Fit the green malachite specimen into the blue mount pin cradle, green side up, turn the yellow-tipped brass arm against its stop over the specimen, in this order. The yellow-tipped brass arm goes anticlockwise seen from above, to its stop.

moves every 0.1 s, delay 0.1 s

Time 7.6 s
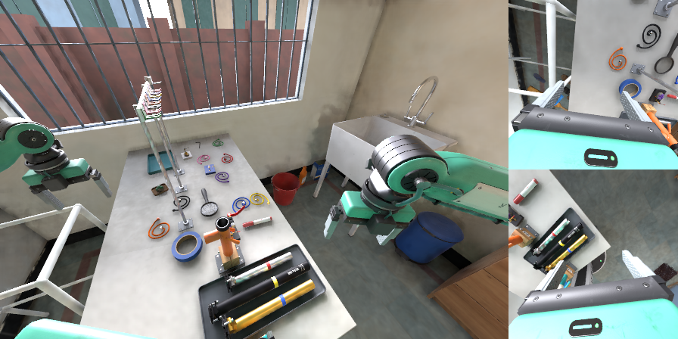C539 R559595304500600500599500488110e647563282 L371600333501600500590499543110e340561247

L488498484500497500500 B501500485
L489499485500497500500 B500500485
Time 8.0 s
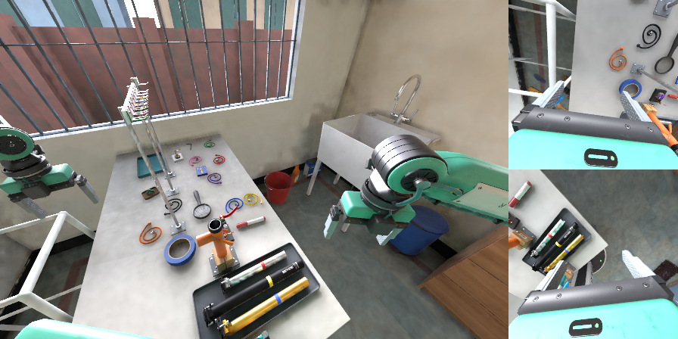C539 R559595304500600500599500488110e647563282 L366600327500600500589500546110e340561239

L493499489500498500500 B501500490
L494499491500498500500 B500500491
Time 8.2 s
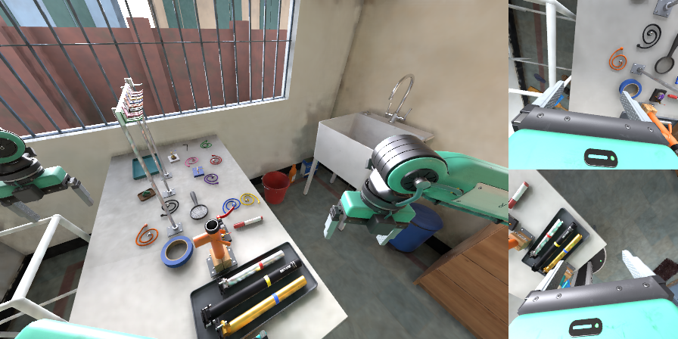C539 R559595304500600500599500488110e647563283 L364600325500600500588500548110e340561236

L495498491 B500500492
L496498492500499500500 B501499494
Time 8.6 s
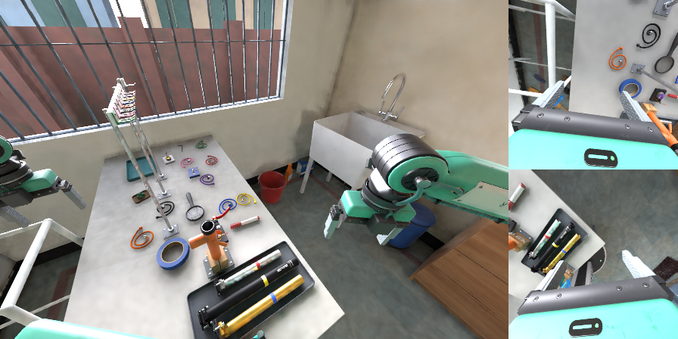C539 R559595304500600500599500488110e647563283 L362599322501600500587499550110e340561233

L499499497
hold
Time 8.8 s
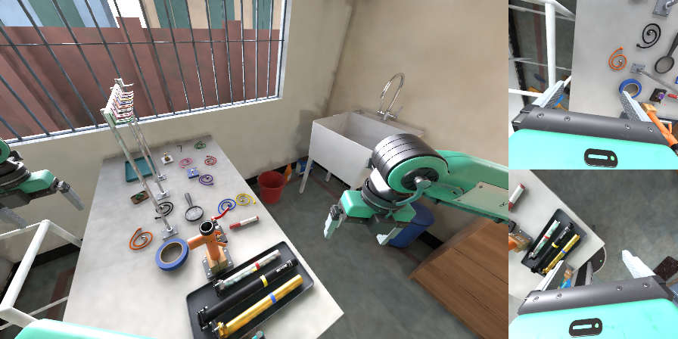C539 R559595304500600500599500488110e647563283 L362600321501600500587500550110e340561232

hold
hold
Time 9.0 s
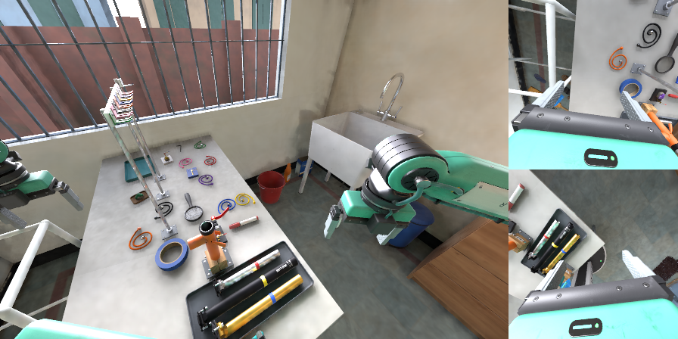C539 R559595304500600500599500488110e647563283 L361600321501600500587500550110e340561232

hold
L500502505500503500497
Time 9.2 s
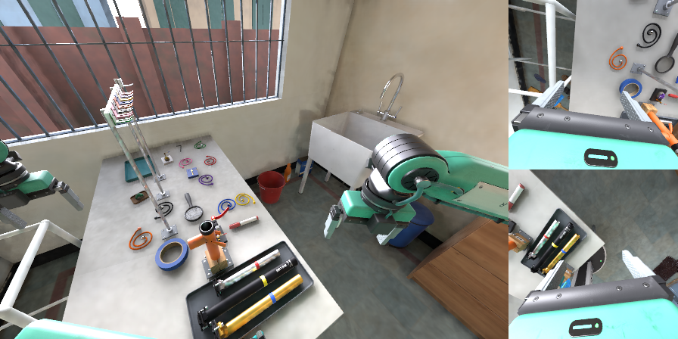C539 R559595304500600500599500488110e647563283 L361600321500600500587500550110e340561232

L499506513500506500490
L498511523500511500500
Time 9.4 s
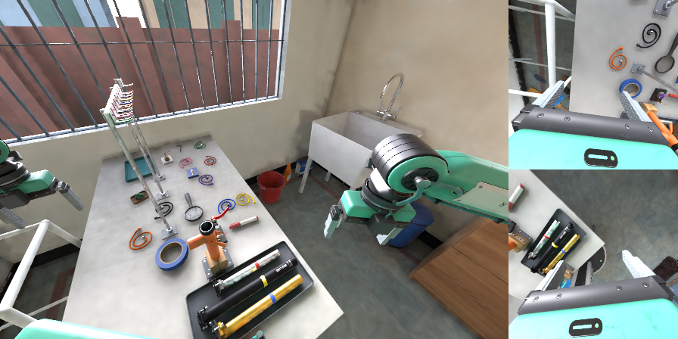C539 R559595304500600500599500488110e646563283 L361600323501600500588499547100e340561234

L497515532500515500492
L496517536500517500500
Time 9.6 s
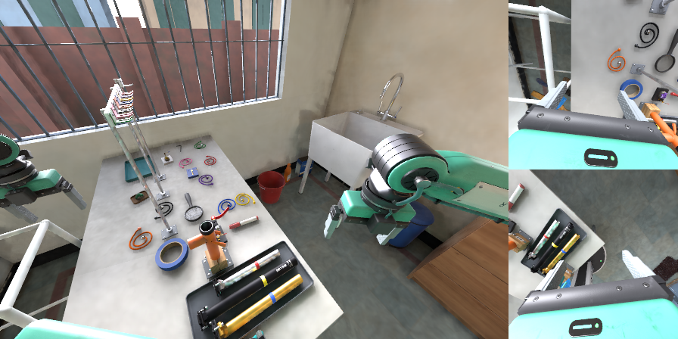C539 R559595304500600500599500488110e646563283 L360603329501600500592499539092e340561241

L496517537501518501492
L496517537501518501500
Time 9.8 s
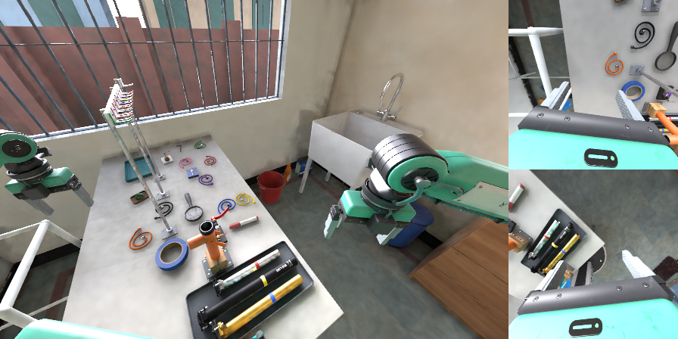C539 R559595304500600500599500488110e647563283 L359607337501600499596499527084e340561248

L497517537501517500493
L497517537501517500500
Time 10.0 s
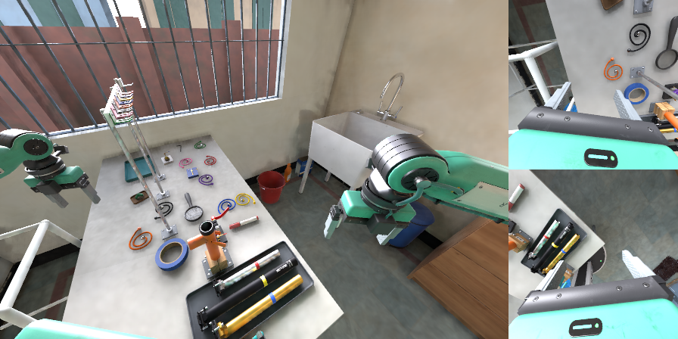C539 R559595304500600500599500488110e647562283 L358611345501600499599500514077e341561255

L496517537501518501492
L496517537501518501500
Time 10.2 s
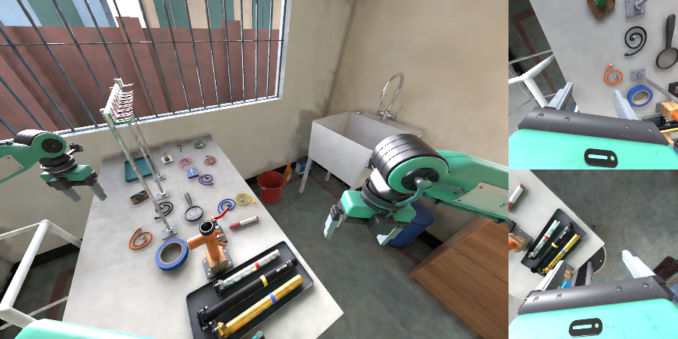C539 R559595304500600500599500488110e647562283 L357615353501600500600499501069e342562263

L496517537501517500493
L496517538501517500500e512503539
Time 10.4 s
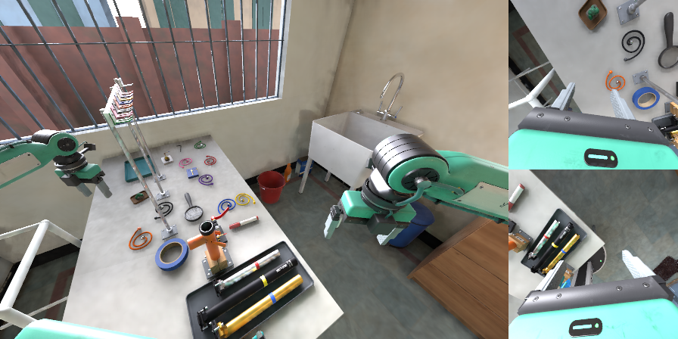C539 R559595304500600500599500488110e647562283 L356619361501600500599499488062e344564270

L496517537501517501492
L496515538501518501500
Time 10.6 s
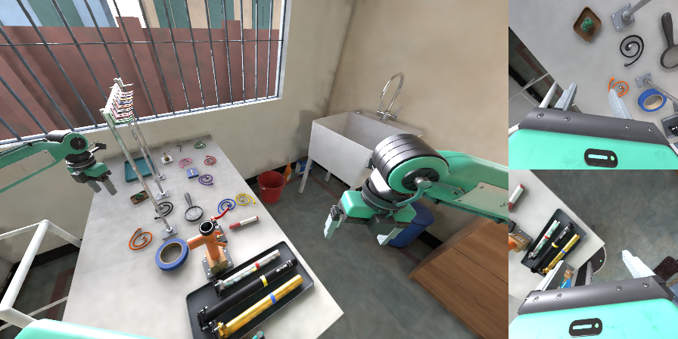C539 R559595304500600500599500488110e647562283 L355623369501600500597499475054e347564278

L496517537500518501493
L496518536501517501500
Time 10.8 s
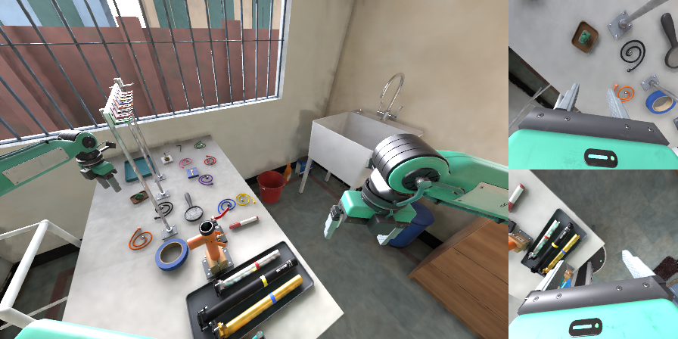C539 R559594304500600500599500488110e647562283 L354627377501600499593499462047e351566287

L496521534501517501500
L496527531501516500500
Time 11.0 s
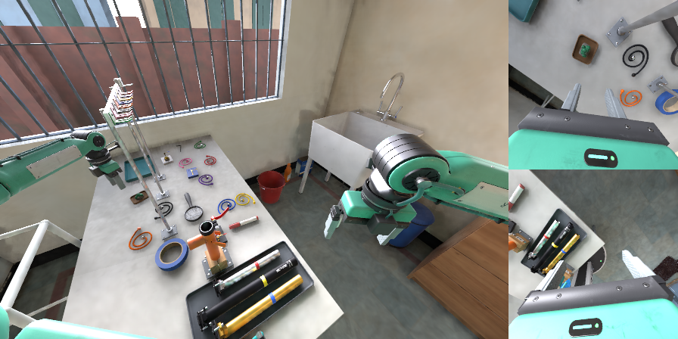C539 R559595304500600500599500488110e647562283 L353632385500600499587499451047e356568294

L497533529501514500500
L498533523501512501500
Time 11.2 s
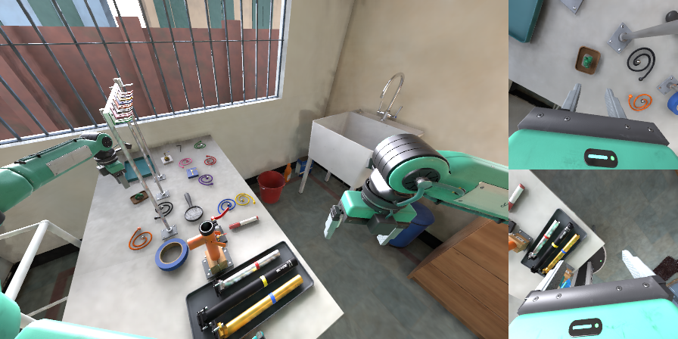C539 R559594304500600500599500488110e646562283 L352639391501600499581499441047e361571301

L499528517501510501500
L499519510501506501500
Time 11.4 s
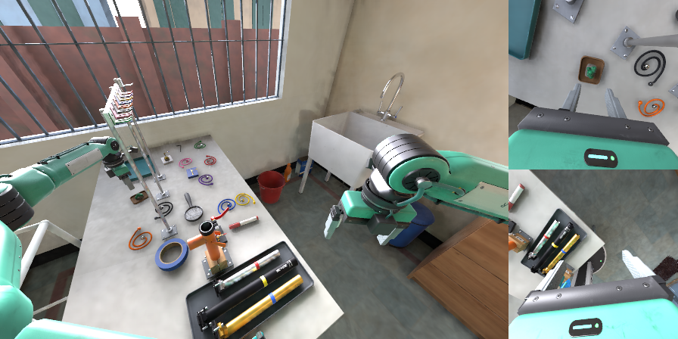C539 R559595304500600500599500488110e646562282 L352646396500600499576499435047e366575306

L500510505501503501500
L500504502
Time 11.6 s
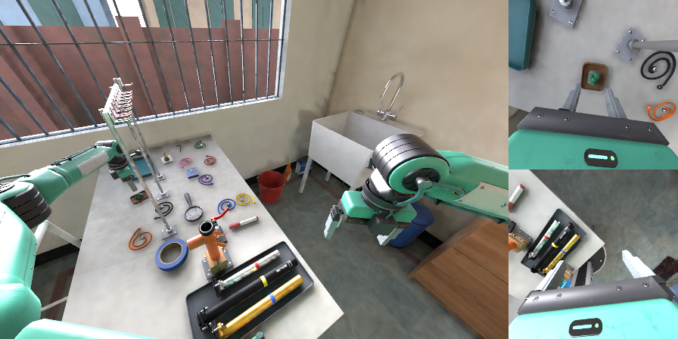C539 R559595304500600500599500488110e646562282 L351650398500600500573500432047e368576308

L500501501500501500500
hold
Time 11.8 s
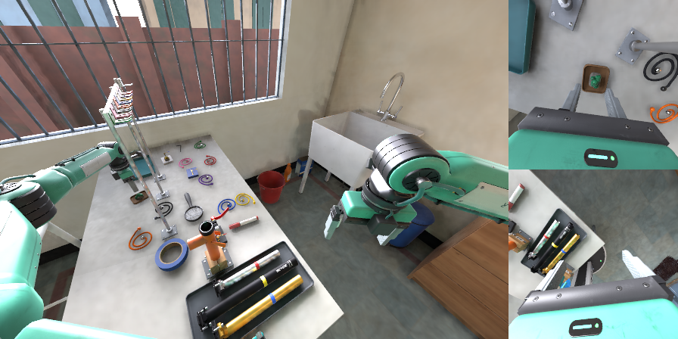C539 R559594304500600500599500488110e646562283 L351651399500600500573500431047e369577309

hold
hold
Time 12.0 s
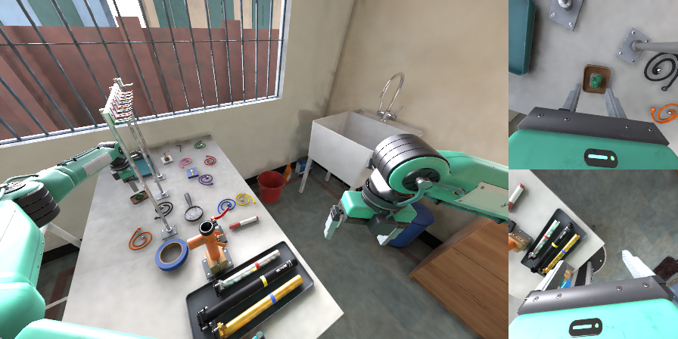C539 R559594304500600500599500488110e646562283 L351651399500600499572500431047e369577309

hold
hold
hold
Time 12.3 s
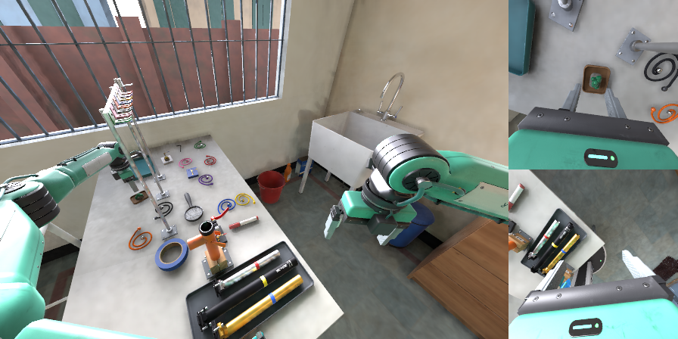C539 R559594304500600500599500488110e646562283 L351651399500600500572500431047e369577309

L501498498
L502497497
hold
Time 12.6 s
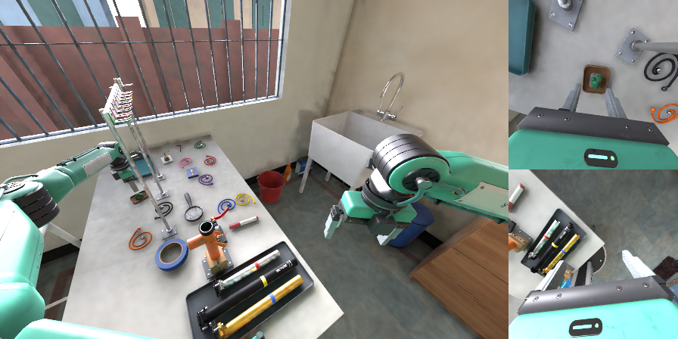C539 R559595304500600500599500488110e646562283 L351651399500600500572500431047e369577309

hold
L501498499
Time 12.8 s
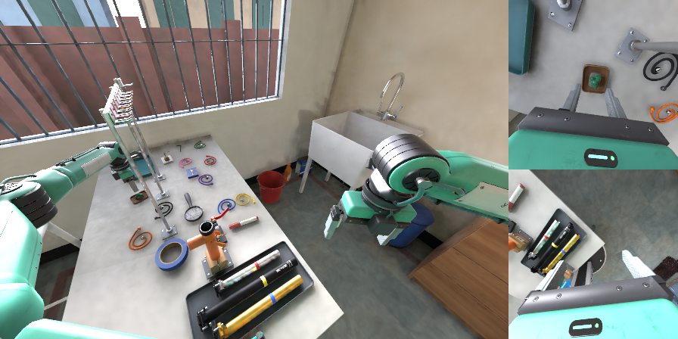C539 R559595304500600500599500488110e646562283 L351650399500600500572500431047e368577309

L501498499
L501498499501500500495
L501505497e501500502
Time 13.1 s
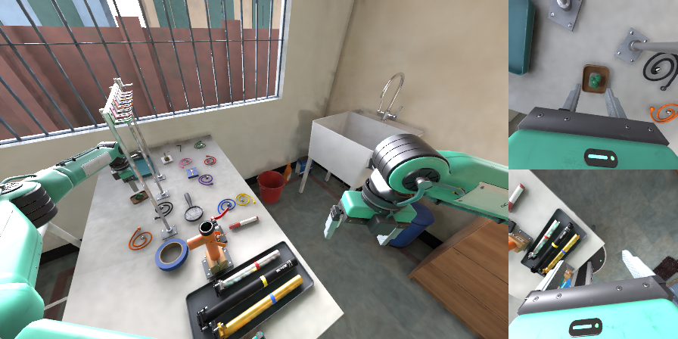C539 R559595304500600500599500488110e646562282 L351650399500600500572500431045e368576308

L501513496500500500494
L501517496
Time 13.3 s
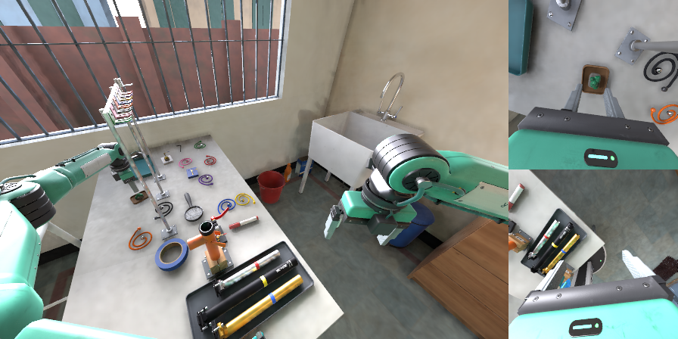C539 R559594304500600500599500488110e646562283 L351653398500600500572500431039e368577309

L502519496
L502518497
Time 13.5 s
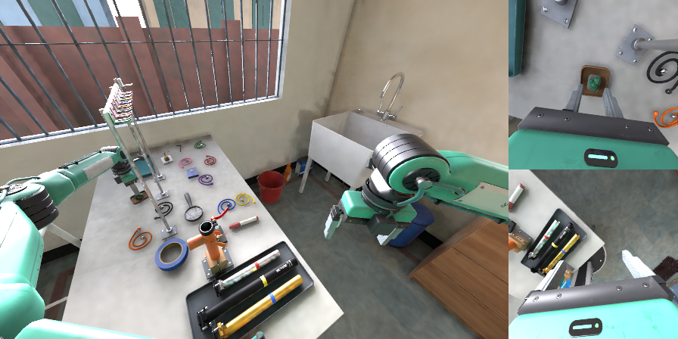C539 R559594304500600500599500488110e646562283 L352658398500600500572500431039e369579309

L501515498
L501510499
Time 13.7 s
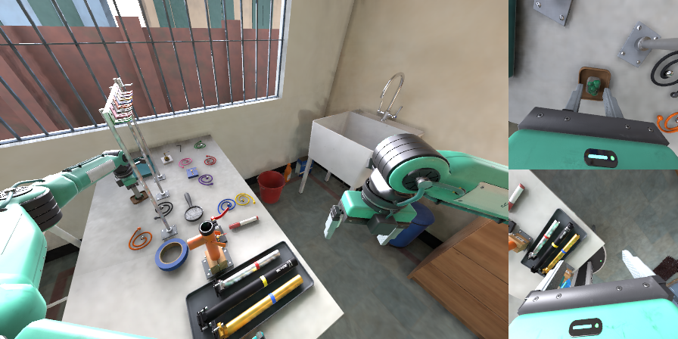C539 R559594304500600500599500488110e647562283 L352661397500600500572500431039e370581309

L501507499
L501503499
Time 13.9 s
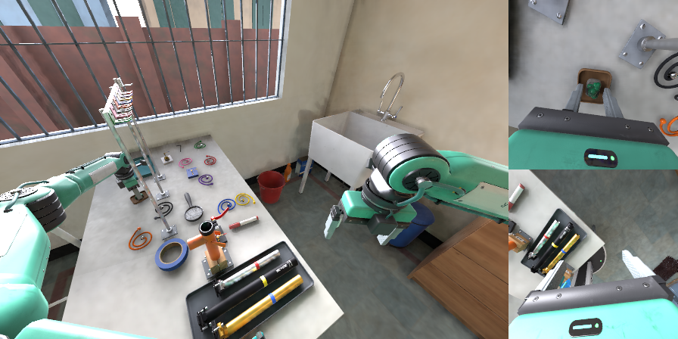C539 R559594304500600500599500488110e646562283 L352663397500600500572500431039e371582310

hold
hold
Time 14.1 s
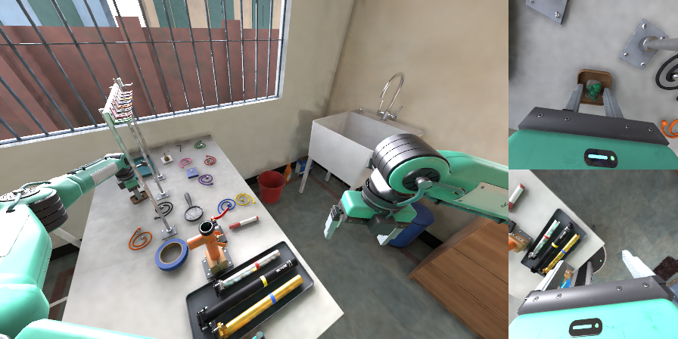C539 R559594304500600500599500488110e646562283 L352664397500600500572500431039e371582310

L501498499501500500461
hold
hold
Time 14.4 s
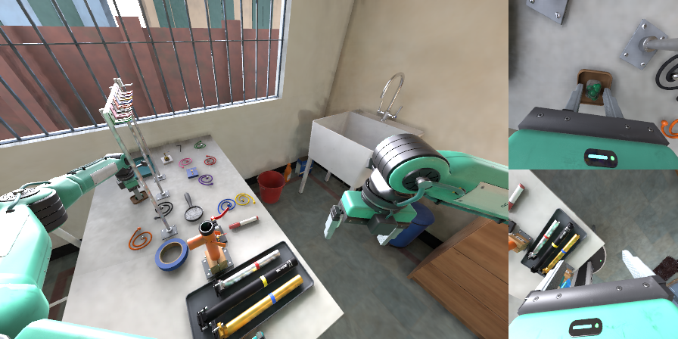C539 R559594304500600500599500488110e646562283 L352664398500600501572500431028e370582309

hold
hold
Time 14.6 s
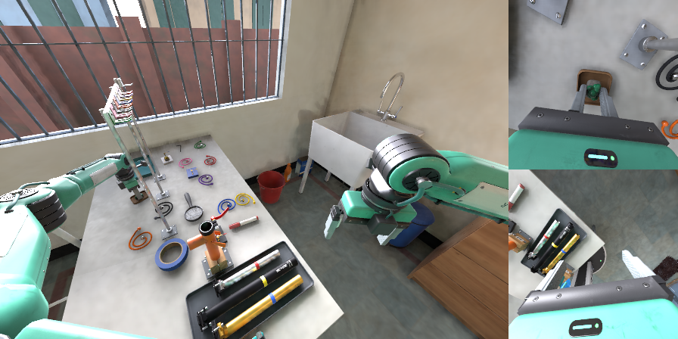C539 R559594304500600500599500488110e646562283 L352664398500600501572500431026e370582309

hold
L501491498
L500482496500499500500
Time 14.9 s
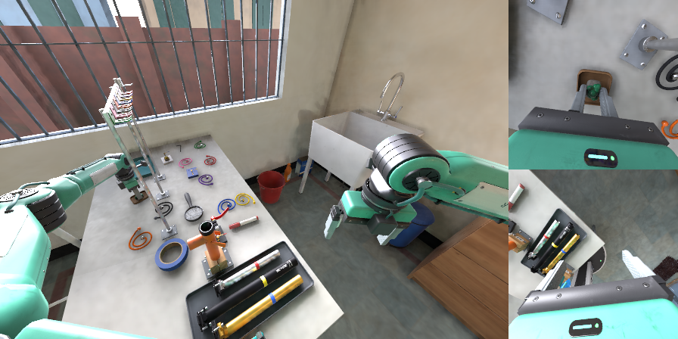C539 R559594304500600500599500488110e646562282 L352663397500600501572500431026e370581309

L497468486500495500500
L496458475500490500500
